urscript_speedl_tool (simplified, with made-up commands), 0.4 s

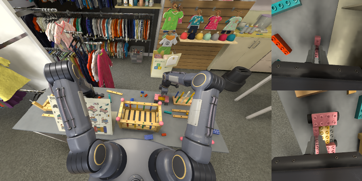R 245 699 515, 1 100 -1, -22 -1 -98, 9. L -346 737 425, 0 100 0, -5 0 -100, 9. Base. Camera 769, 0 78 63, 100 0 0

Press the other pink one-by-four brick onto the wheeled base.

right: speedl(in_tool([0.001, 0.001, 0.008, 0.00, 0.00, 0.00]), a=5)
right: rq_move(255)
left: speedl(in_tool([0.000, 0.000, 0.000, 0.00, 0.00, 0.00]), a=5)
left: rq_move(255)
set_base([0.000, 0.000, 0.000])
